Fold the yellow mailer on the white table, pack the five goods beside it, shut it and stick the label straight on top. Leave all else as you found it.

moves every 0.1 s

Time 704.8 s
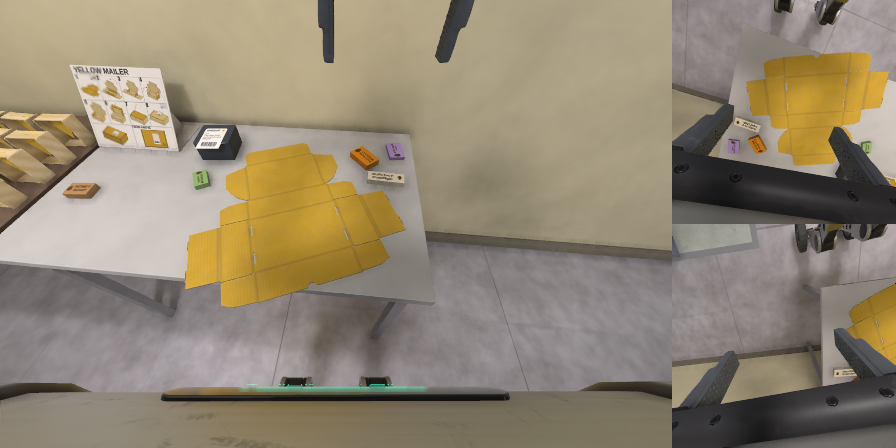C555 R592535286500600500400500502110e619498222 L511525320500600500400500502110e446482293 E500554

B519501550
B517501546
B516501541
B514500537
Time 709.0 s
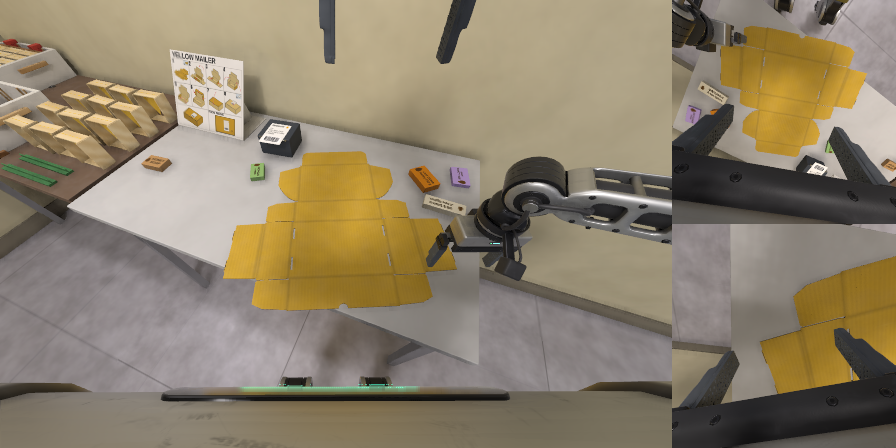C555 R561610300498600499400498500110e620539260 L512525320500600500400500502110e446482292 E500554

R493507499501497498500e496498510
R495504500501498499500e497501506
R498502499e498499503
R499501499500499500500e500499501
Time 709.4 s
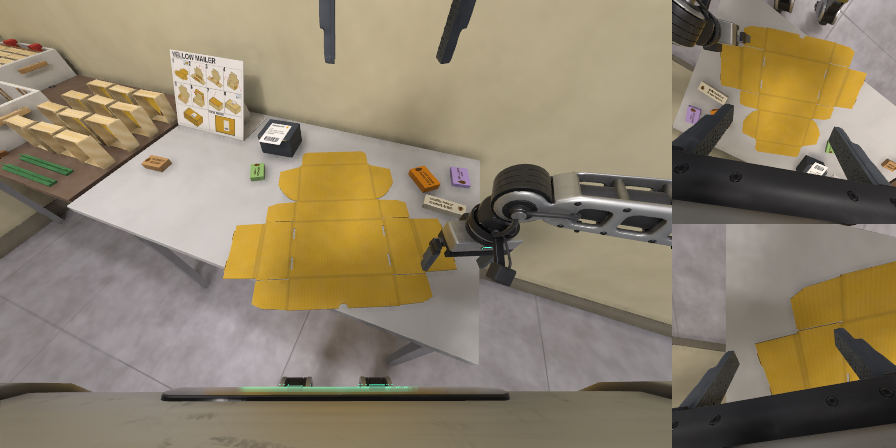C555 R559612299500600500400500498110e618538263 L512525320500600500400500502110e446482292 E500554

hold
hold
hold
R501519501500500500460 L488516495500500500460
R501537501500500500460 L476533491500499500460
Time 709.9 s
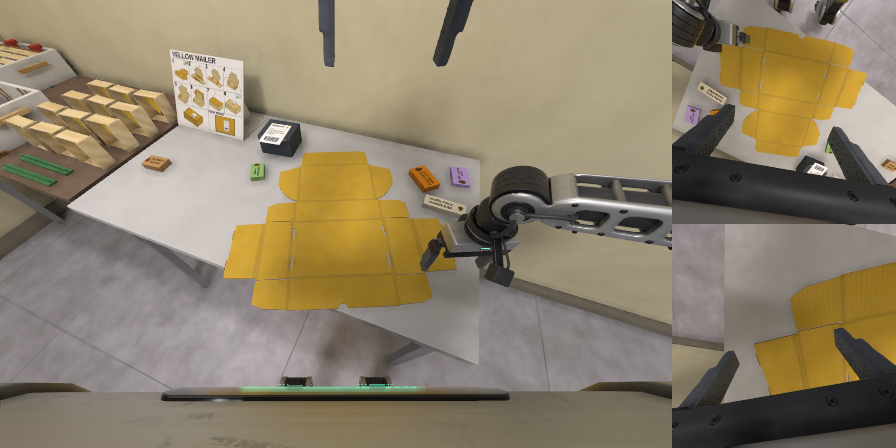C555 R559615300500600500400500497098e618539264 L510527319500600500400500502092e443483293 E500554

R500543500500500500460 L470539491500499500460
R500539500500500500460 L471538490500500500460
R500524499500500500460 L472538489500500500460e468509501
R500507499501500500469 L472538489499499500470e470509499
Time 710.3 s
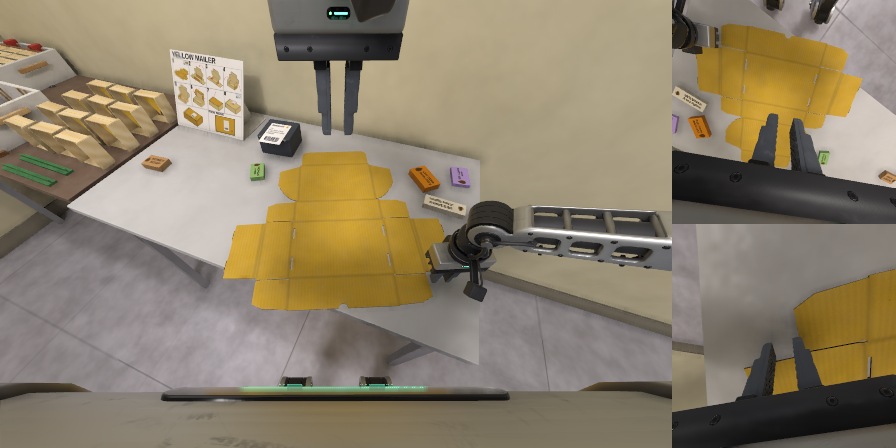C555 R559630300500600499400500497021e615545266 L498542315500600501400500501016e427487295 E500554

R500500500 L471537489
L471537490
L472538490500499500500
L472538490
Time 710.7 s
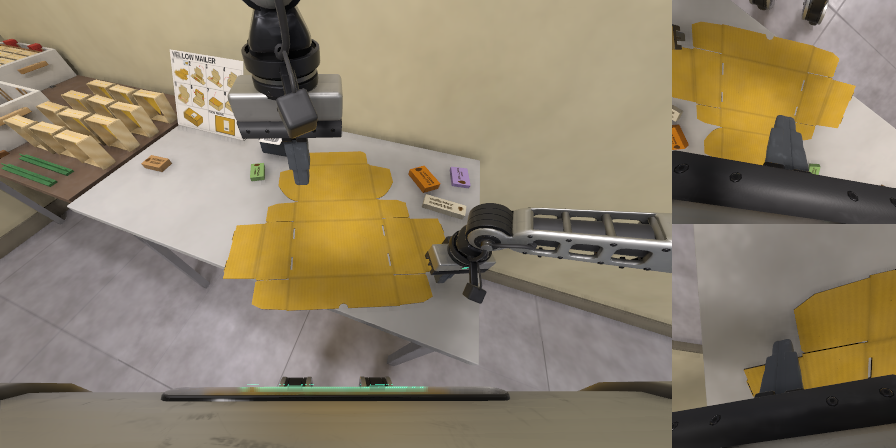C555 R559631299500600500400500497000e615546266 L484562310500600500400500500000e414494295 E500554

L472537489e476513495
L472537489
L472538489500499501500
L472538490
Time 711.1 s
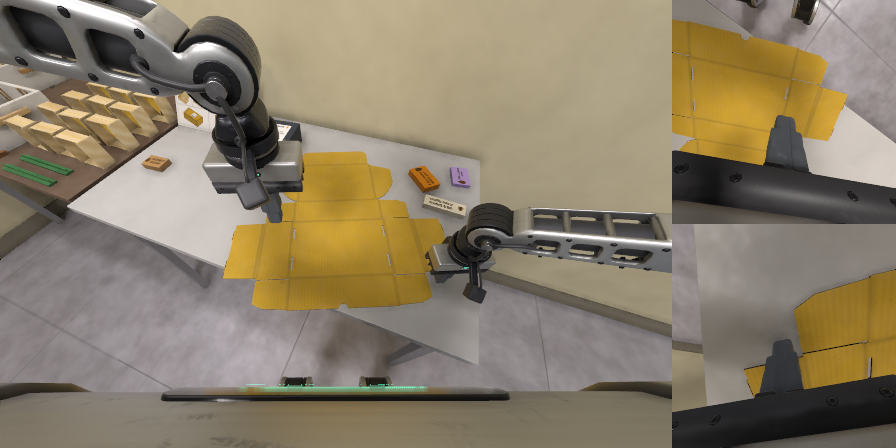C555 R559631300500600500400500497000e615546266 L473576306500600500400500499000e404501293 E500554

L472537490500499500500
L471537489
L471538489e480517490
L472538490e479523489
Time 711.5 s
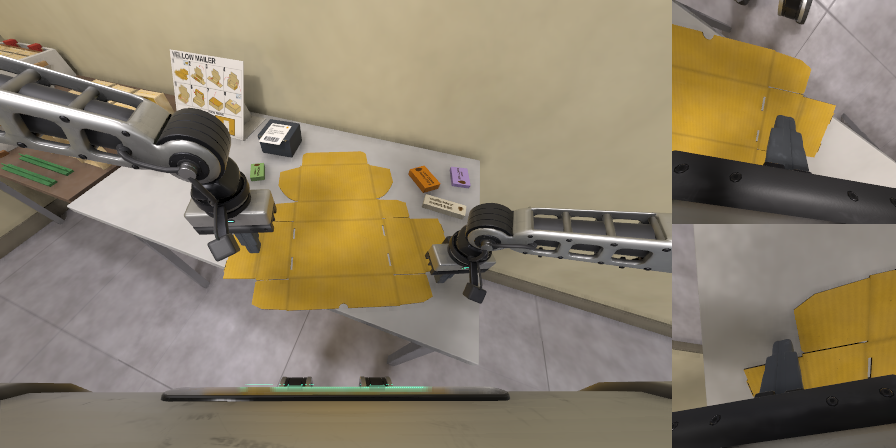C555 R559631300500600500400500497000e616545266 L459596301500600500400500498000e394510289 E500554

L473538490500499500500e474537485
L474539490e476539483
L478541492e483538485
L483544494e491534489
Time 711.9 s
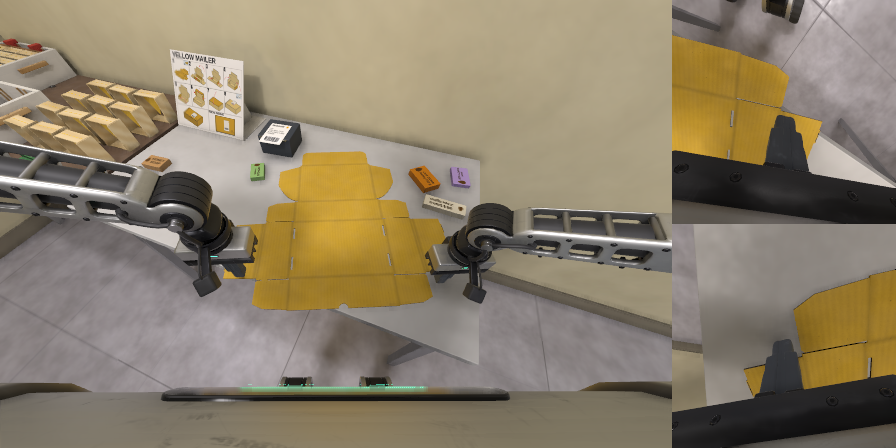C555 R559631300500600500400500497000e616546266 L448613297500600500400500497000e385526283 E500554

L489546497e496533494
L496544499e504528502
L499527499e506516504
L500508500e502505501
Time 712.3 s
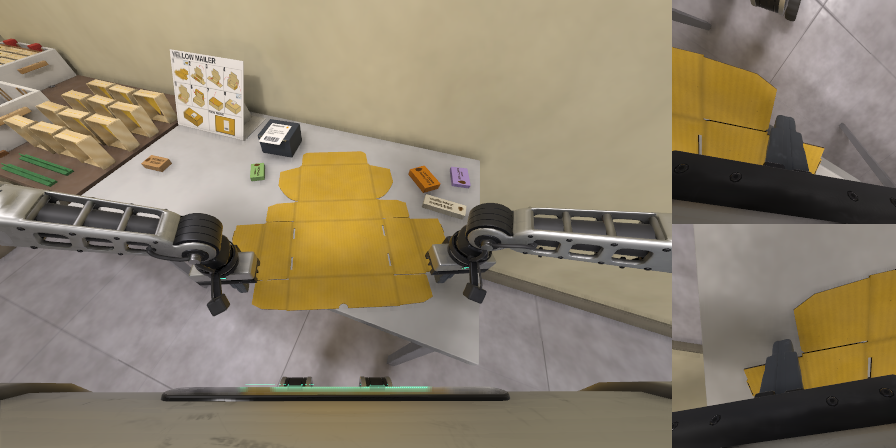C555 R559631299500600500400500497000e616545266 L444631296500600500400500497000e385537282 E500554

Le501501500
hold
R500501500 L500501499
R499506496 L500506497
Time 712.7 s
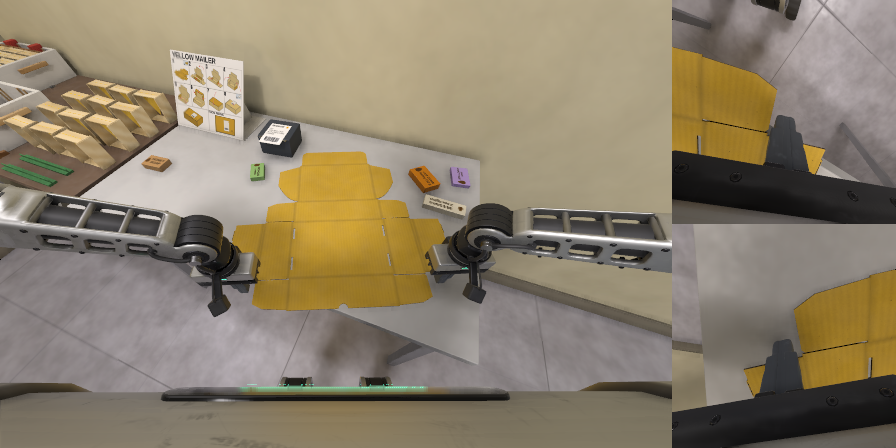C555 R559631300500600500400500497000e615546266 L445631296500600500400500497000e385538282 E500554

R498511492 L499511495
R499510494 L500510497
R500507498 L501506500
R499505500 L501504500
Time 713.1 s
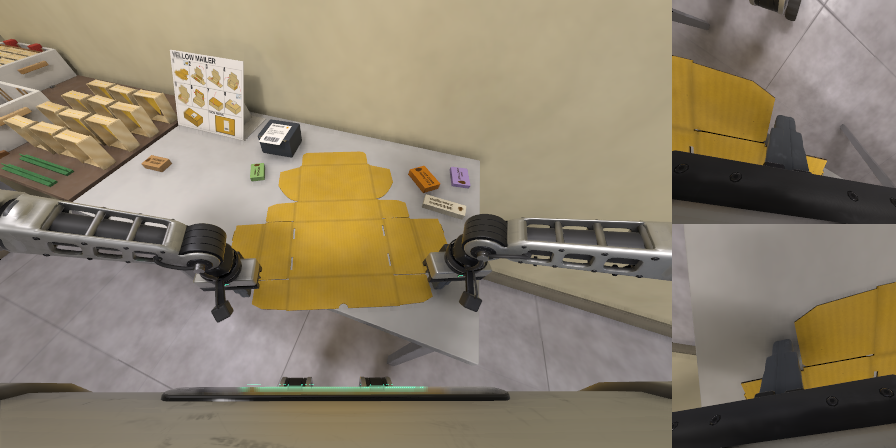C555 R559635297500600500400500497000e615547266 L445635295500600500400500497000e386540283 E500554

R498503500 L501503500
R498501500 L502501500
R496501500 L504500500
R494501500 L505500500
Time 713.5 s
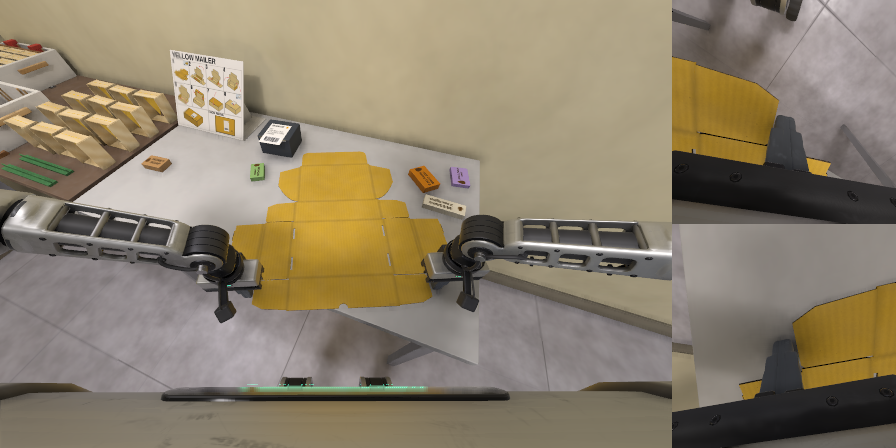C555 R558636298501600500400501497000e614548266 L446636295500600500400500497000e386541284 E500554

R492500500 L506500500
R494497500 L504496501
R495492500 L503491500
R494485499 L505485500
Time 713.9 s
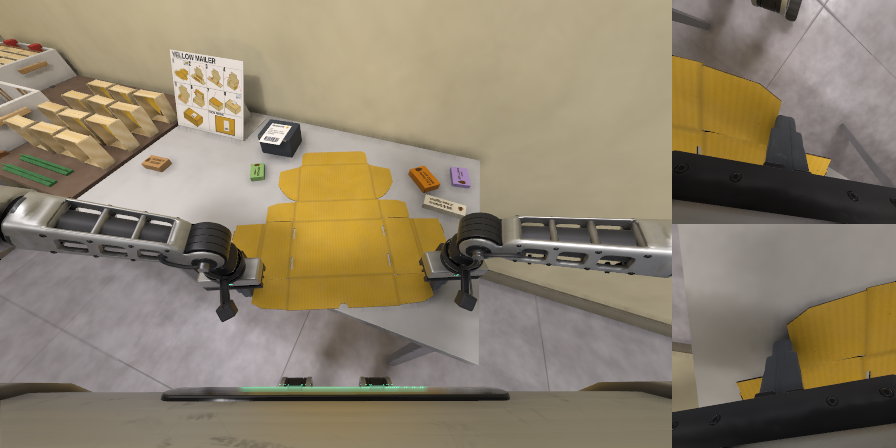C555 R557633297501600500400501497000e614548267 L446633295499600500400499497000e387540284 E500554

R493480499 L507480500
R489476500 L511476501
R484474500 L516474501
R479476499 L521476501
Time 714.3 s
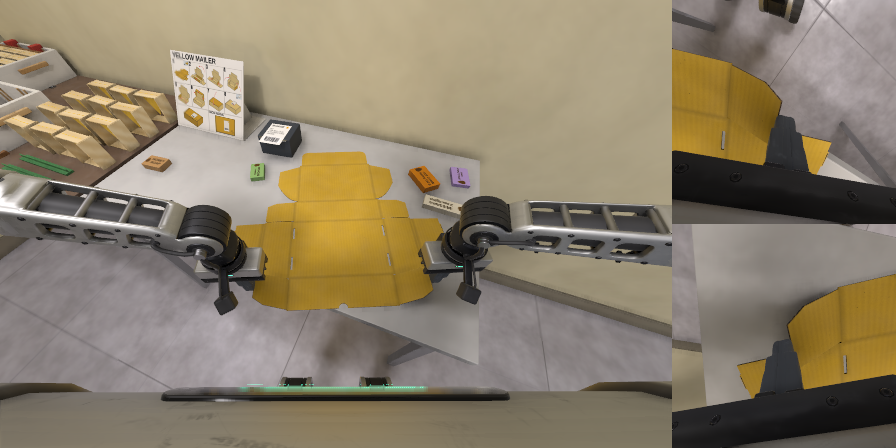C555 R552623297501600500400501497000e614545268 L451623295499600500400499497000e387536285 E500554

R475479499 L524480502
R473484499 L526485502
R473491499e486501519 L526490501
R480499499 L519497501
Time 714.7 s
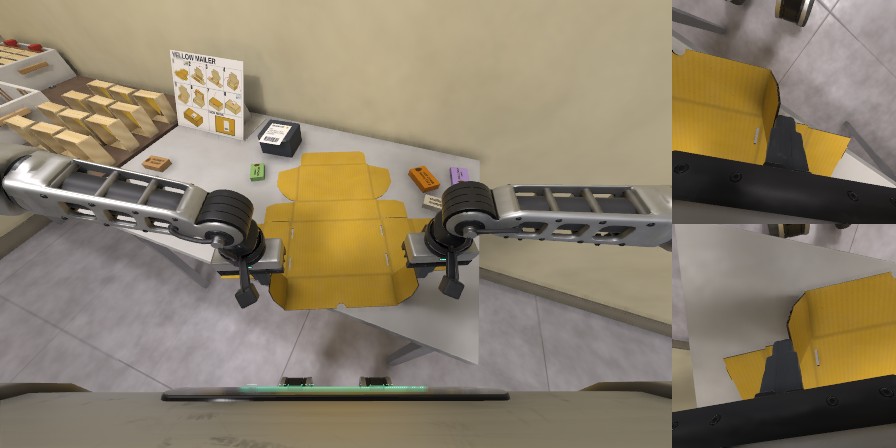C555 R543616297501600500400501497000e609545275 L460617295500600500400500497000e394535292 E500554

R487505499 L512503501
R486506499 L514504501500500500500
R480505499 L519503501
R475508499 L524507501
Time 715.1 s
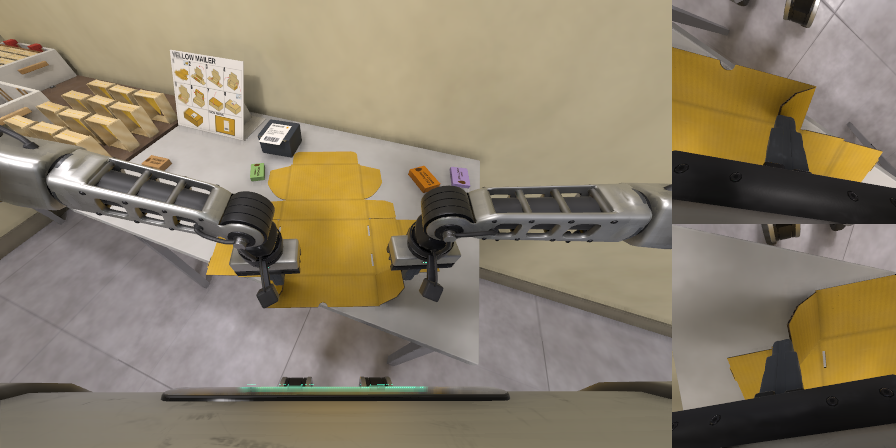C555 R534618297500600500400500497000e604547280 L469618296500600500400500497000e400537296 E500554

R473513500 L526513501e527509515
R476519500 L524520501
R480525499 L520525501
R487528499 L513527500
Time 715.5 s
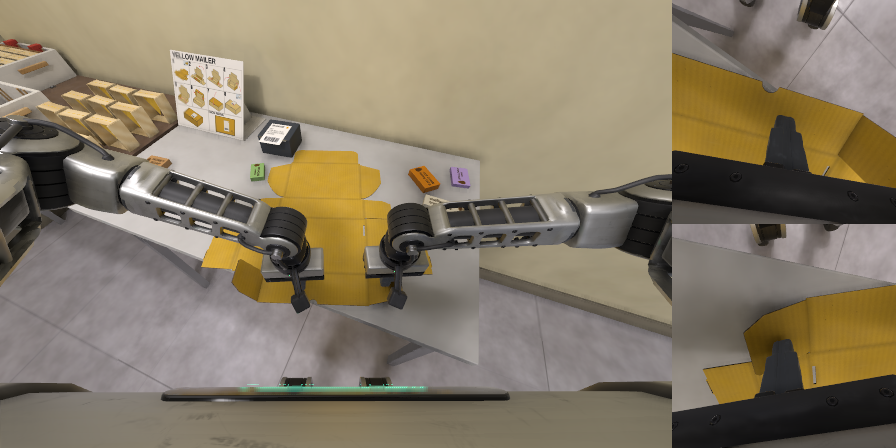C555 R525626297500600500400500497000e594554286 L478627296500600500400500497000e412543301 E500554

R494525500 L506525500
R498515500 L502515500
hold
hold
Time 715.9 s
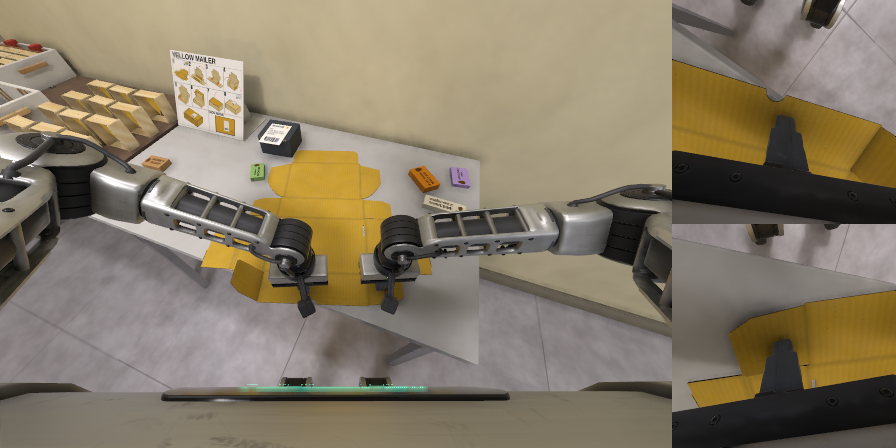C555 R524633297500600500400500497000e592558286 L479633296500600500400500497000e415547301 E500554

R500500500
hold
hold
L500501500
hold
L500500500
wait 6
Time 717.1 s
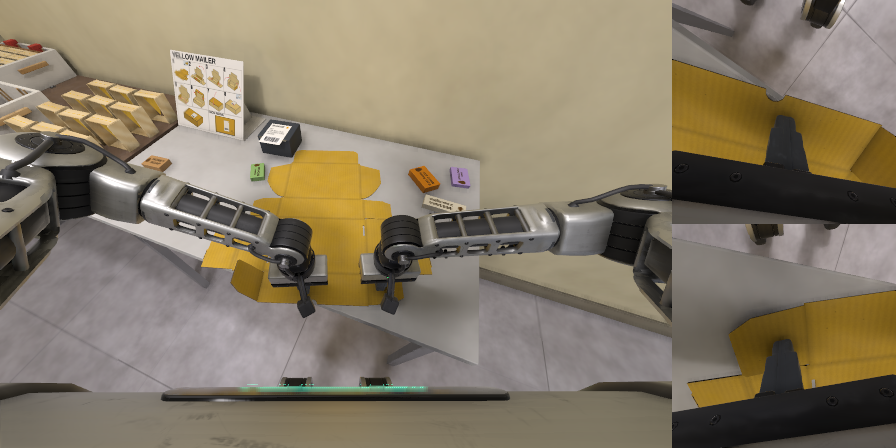C555 R524633297500600500400500497000e592558286 L479633296500600500400500497000e415547301 E500554

R501497500 L499497500
R503480500 L497480500
R506462500 L494462500
R512454500 L488454500
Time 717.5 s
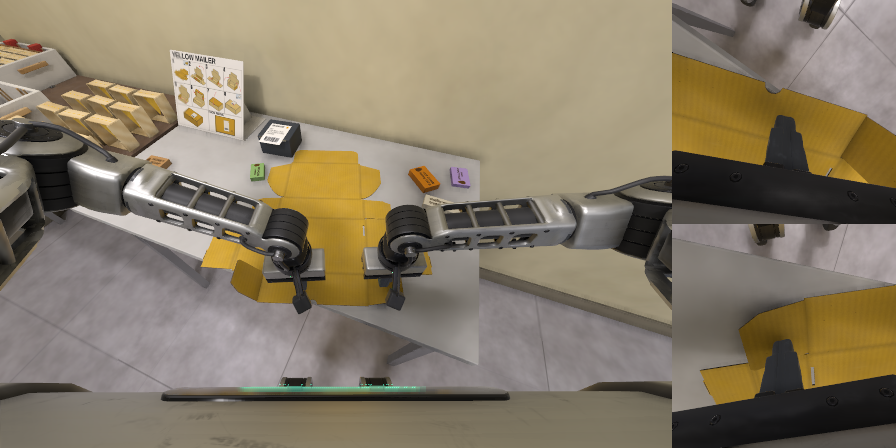C555 R525625297500600501400500497000e595554286 L478625296500600500400500497000e411542301 E500554

R519456503 L482456501
R525471516 L474471514
R529488531500500500500 L468488528501500500500
R528497540501501500500 L468497537
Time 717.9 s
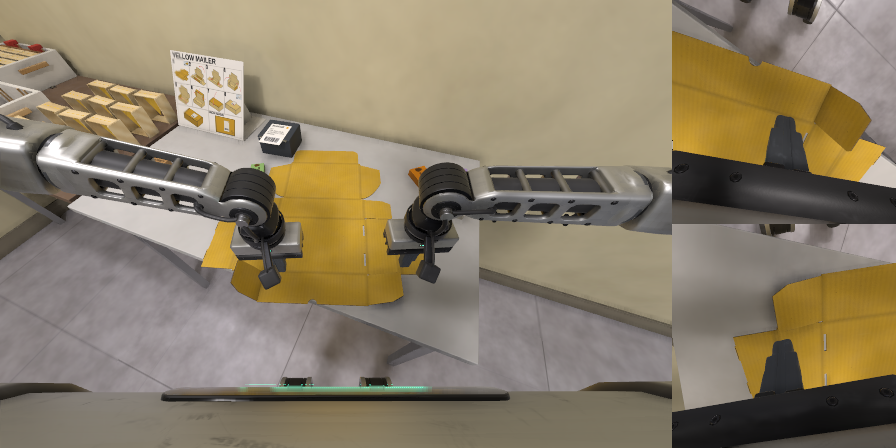C555 R536612304500600501400500497000e604545282 L467612302500600501400500497000e399533296 E500554

R525500542 L471500539501500501500
R522501543501500500500 L475501541
R519502545502500500500 L477502543502500500500e498497498
R517503546 L479503544e500498500
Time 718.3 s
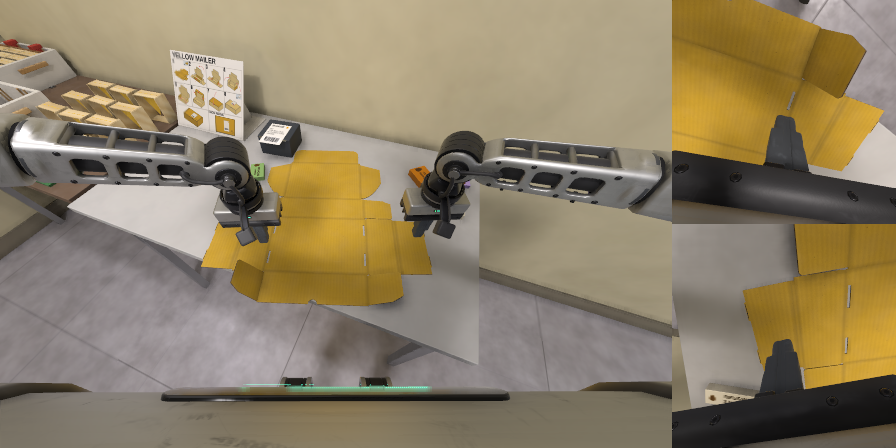C555 R545612320499600502400499498000e605543282 L457612318500600502400500497000e394531292 E500554

R516504546 L480504544502500500500e504501503
R516505546502500500500 L481505544
R516507545 L481507544
R515513542502500499500 L482513542502500500500
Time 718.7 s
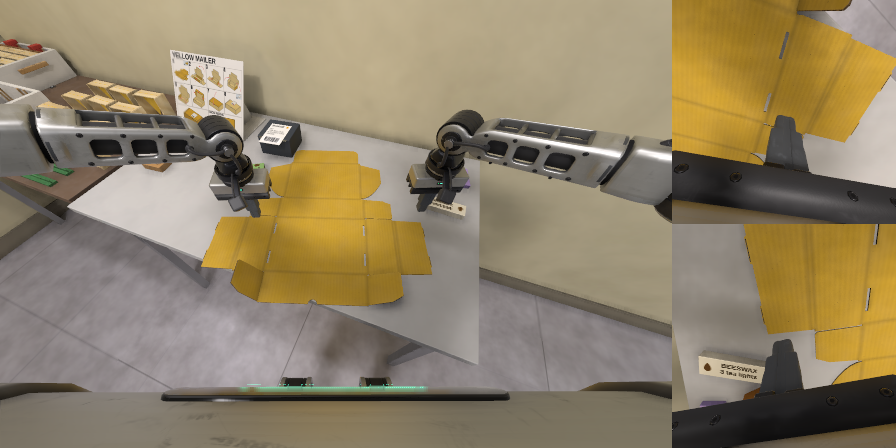C555 R554614343499600504400499498000e599543287 L448614340500600504400500497000e397532294 E500554

R512521538 L484521537
R508533524502500500500 L489533523502501501500
R503540510 L496540510
R501528502502501500500 L499527502502500500500
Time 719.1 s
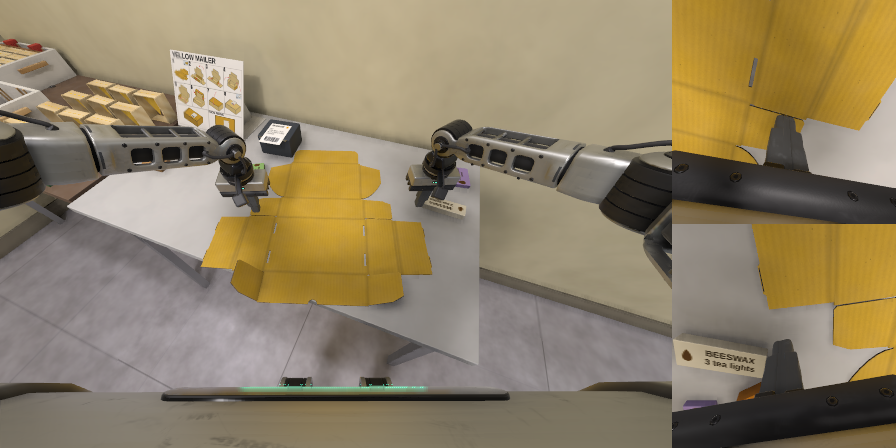C555 R558627354499600506400500498000e591549291 L443627352500600506400500498000e404540297 E500554

R500510500 L500509499
hold
hold
R487504498 L488504507
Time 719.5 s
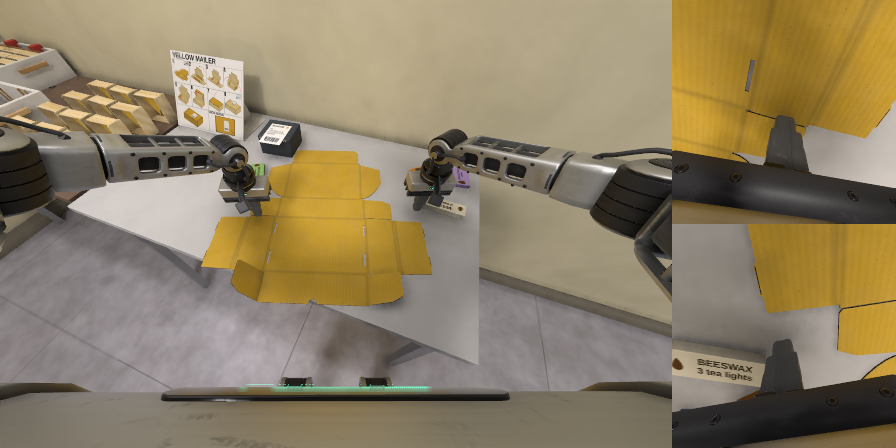C555 R558630354500600507400500498000e591551291 L443630351500600507400500498000e404541297 E500554

R475508496 L475508514
R470510495 L471510515
R473510495 L474509514
R483508497 L485507509
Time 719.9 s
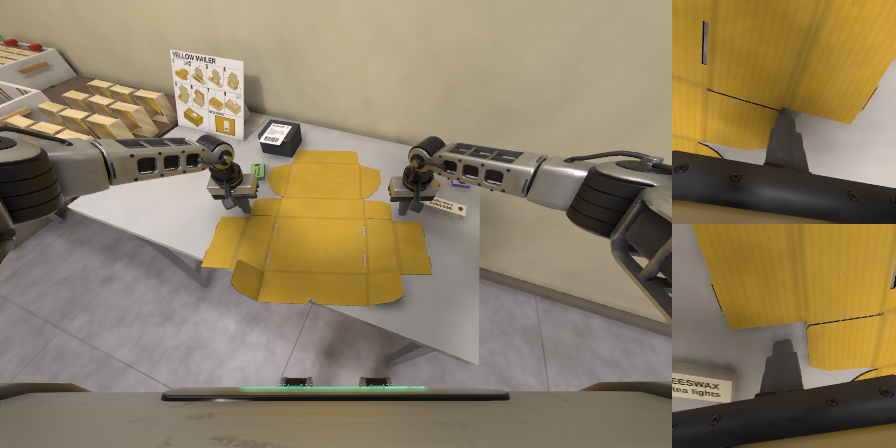C555 R548633352500600507400500498000e585553293 L433633357500600507400500498000e404545296 E500554

R494506499 L495506503
R499504500 L501504500
R499502500 L502502500
R498501500 L502502500
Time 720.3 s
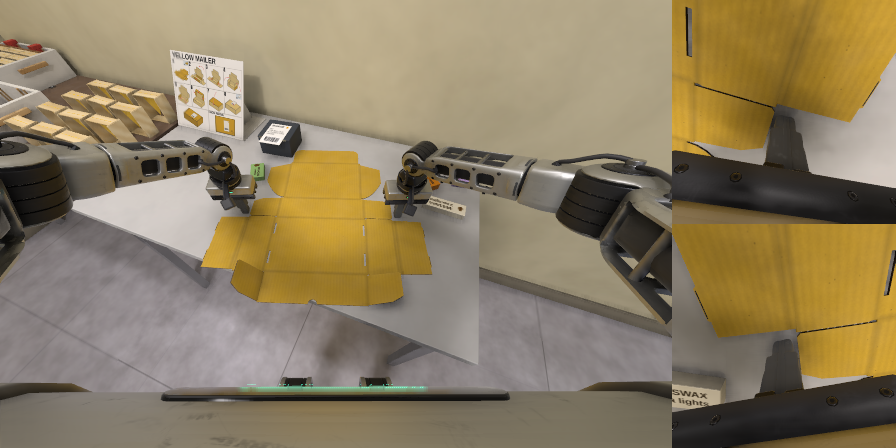C555 R544635352500600507400500498000e583554293 L431635359500600507400500498000e405546297 E500554

R496501500 L503501500
R494501500 L505501500
R493500500 L507501500
R495497500 L506497500
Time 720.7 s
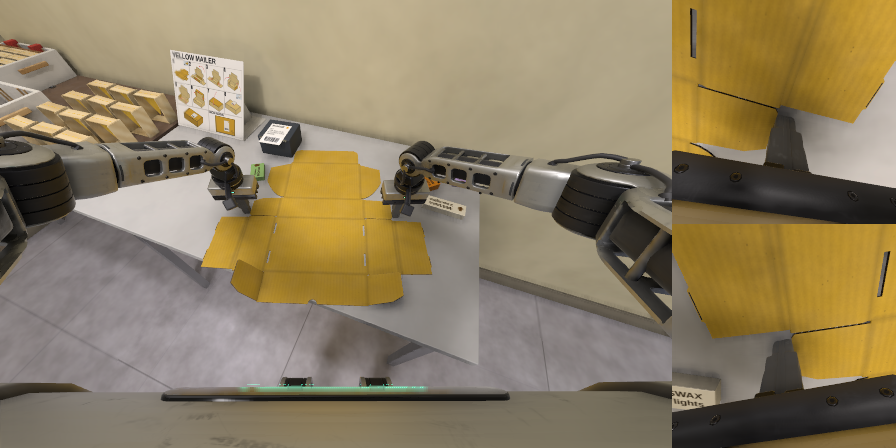C555 R543635352500600507400500499000e582555294 L432635359499600507400500498000e406546297 E500554

R496492501 L506492500
R495485501 L506485500
R492480500500499501500 L508481500
R488476500 L512476500
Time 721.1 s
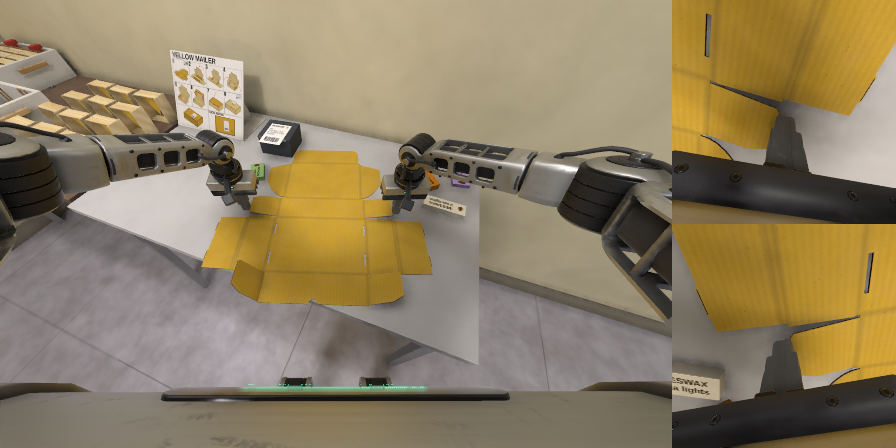C555 R542630352501600507400501499000e583552294 L433630358499600507400499498000e404543297 E500554

R484474501 L516474500
R478475501 L522476499
R475479501 L525480499e505487505
R473485501 L528485499
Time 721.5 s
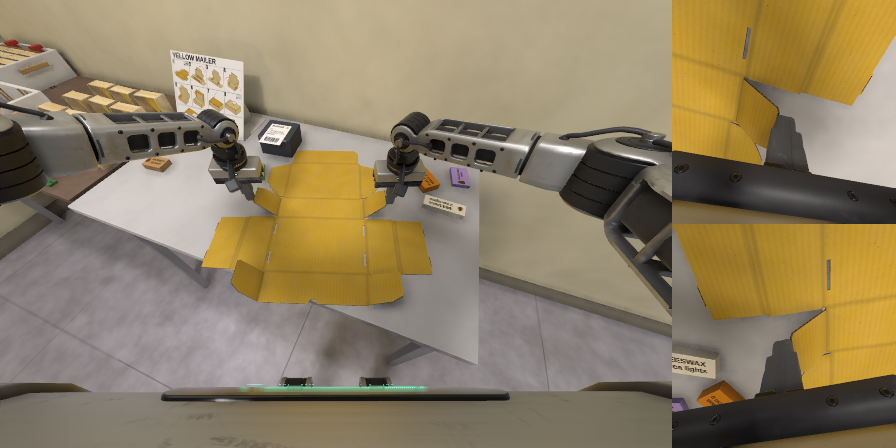C555 R536620353501600507400501498000e581547297 L439620358499600507400499498000e404537299 E500554

R473490501 L527491499
R480499501 L519498500
R487506500 L512503500
R486509500 L514505500
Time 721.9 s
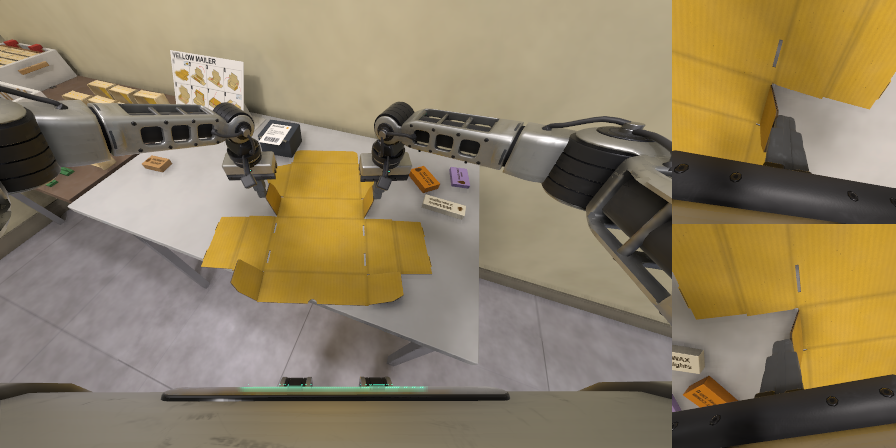C555 R527616353500600507400500498000e576546300 L449617358500600507400500498000e408536301 E500554

R480511501 L520505500
R475509502 L524507500
R474512501 L526511499
R476520500 L524520499
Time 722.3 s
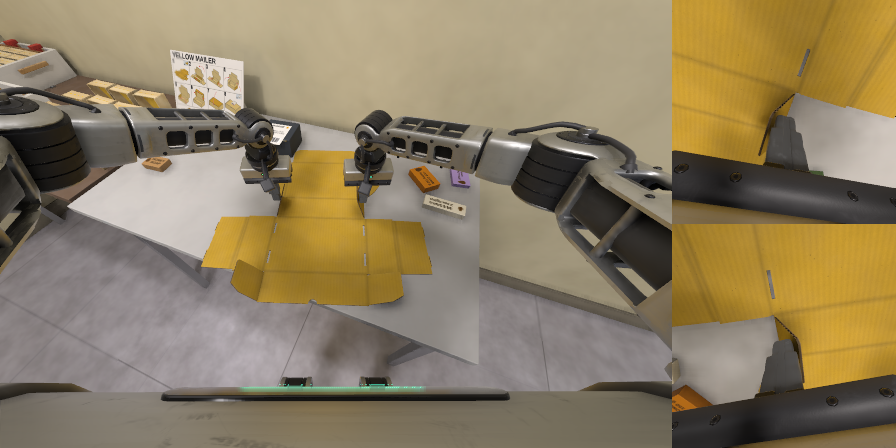C555 R516621354500600507400500498000e567549301 L459620357500600507400500498000e415538303 E500554

R480525501 L520527499
R487528501 L513528500
R494526500 L506526500
R498516500 L502516500
